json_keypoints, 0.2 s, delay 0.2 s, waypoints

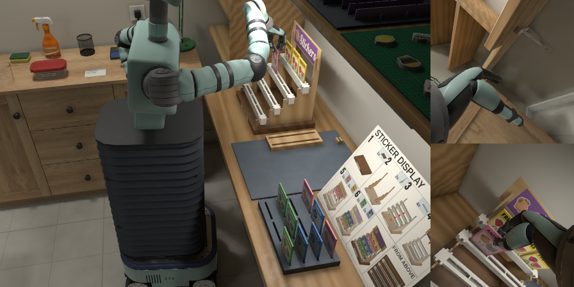R 481 189 1102, 4 3 -100, 98 20 4, 1, tips 12 31 105, 18 45 106, 4 44 105. L 66 377 729, 47 33 -82, -67 -48 -57, 81, tips 13 10 103, 18 -89 104, 3 -90 105. Base. Camera 170 -1352 1844, 3 79 -62, 100 -5 -1
{"right": {"points": [476.0, 185.8, 1221.8, 470.3, 187.1, 1101.5, 490.8, 191.2, 1102.4], "thumb": [12.0, 31.3, 104.8], "index": [17.6, 45.4, 105.7], "middle": [4.0, 44.4, 105.2]}, "left": {"points": [9.7, 337.3, 827.5, 32.1, 352.7, 700.2, 99.4, 400.5, 757.6], "thumb": [12.7, 10.4, 103.3], "index": [17.8, -89.1, 104.3], "middle": [3.4, -89.5, 105.2]}, "base": [0.0, 0.0, 0.000]}

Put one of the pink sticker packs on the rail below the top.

{"right": {"points": [478.8, 185.5, 1204.2, 473.2, 186.9, 1083.9, 493.2, 191.0, 1084.8], "thumb": [11.0, 34.8, 103.7], "index": [17.6, 43.9, 105.1], "middle": [3.2, 42.4, 104.1]}, "left": {"points": [9.9, 337.3, 827.9, 32.0, 352.1, 700.5, 99.6, 400.0, 757.5]}}
